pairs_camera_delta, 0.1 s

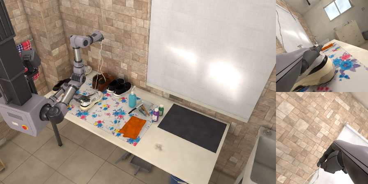R -294 -405 1754, 31 22 93, 45 -89 6, 0, tips 10 48 122, 20 43 123, 5 45 63, -12 43 56, -28 40 51. L -563 131 2241, 39 86 33, -85 19 50, 32, tips 55 -104 74, 31 -149 90, 5 -153 102, -20 -145 98, -45 -127 78. Base. Camera 2333, 2 -77 -64

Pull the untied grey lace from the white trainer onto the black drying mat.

R: position x=+13 y=-11 z=-32 rotation rx=+1.0 ry=+0.8 rz=-0.2 thumb thumb_x=+6 thumb_y=+13 thumb_z=-5 index index_x=-1 index_y=-13 index_z=-6 ring ring_x=+0 ring_y=-1 ring_z=+1 little little_x=+0 little_y=+0 little_z=+0 | L: position x=-5 y=+14 z=+5 rotation rx=-0.3 ry=-2.2 rz=+2.8 grip=-3 thumb thumb_x=-5 thumb_y=-2 thumb_z=+0 index index_x=-10 index_y=+3 index_z=+1 middle middle_x=+0 middle_y=+0 middle_z=+0 ring ring_x=+11 ring_y=+15 ring_z=+14 little little_x=+3 little_y=-1 little_z=-4 | base forward=+0 left=+0 turn_left=+0.0
